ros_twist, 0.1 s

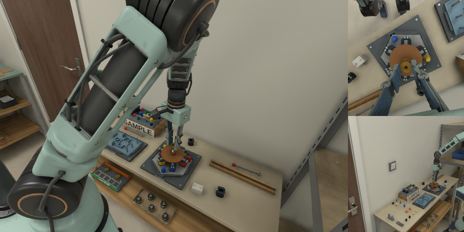R 420 118 960, 0 0 -100, -13 99 0, 27. Base. Camera 58 -297 1467, 54 63 -56, 78 -62 6

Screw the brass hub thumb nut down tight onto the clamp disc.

twist: {linear: {x: 0.007, y: -0.004, z: -0.013}, angular: {x: 0.00, y: 0.00, z: 0.00}}
gripper: {position: 0.017}
cmd_vel: {linear: {x: 0.000, y: 0.000}, angular: {z: 0.00}}
